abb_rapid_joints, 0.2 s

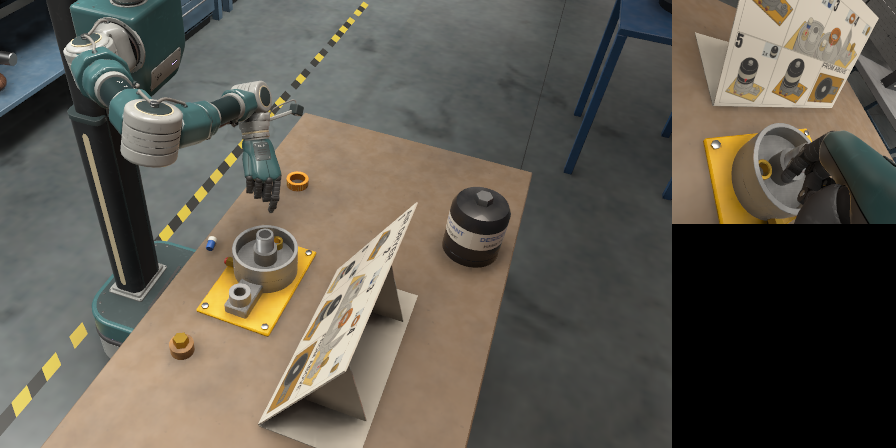R joints 99 42 -112 128 -117 103 -45, 439 -156 137, -6 -5 -100, 64 -76 0, 33, tips 15 14 125, 15 80 126, 6 44 74, -10 40 66, -21 39 59. Torso joints 652. Base. Camera 875 -1130 1053, -20 71 -68, 95 32 6
MoveAbsJ [99.2,41.6,-112.0,127.7,-117.4,102.8,-45.3], vmax, fine, tool0;
g_MoveTo 32.9;
Set_thumb [14.7,13.8,124.5];
Set_index [15.0,79.8,125.6];
Set_middle [6.5,43.7,74.4];
Set_ring [-9.9,39.9,65.8];
Set_little [-21.3,38.8,59.5];
Set_torso [651.5];
Set_base [0.0,0.0,0.0];

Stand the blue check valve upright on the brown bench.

MoveAbsJ [102.5,37.4,-115.1,128.3,-109.8,103.8,-25.1], vmax, fine, tool0;
g_MoveTo 33.1;
Set_thumb [14.8,13.7,124.5];
Set_index [15.0,80.0,125.6];
Set_middle [6.5,43.7,74.5];
Set_ring [-9.9,39.9,66.0];
Set_little [-20.8,38.9,59.0];
Set_base [-0.1,0.0,0.0];
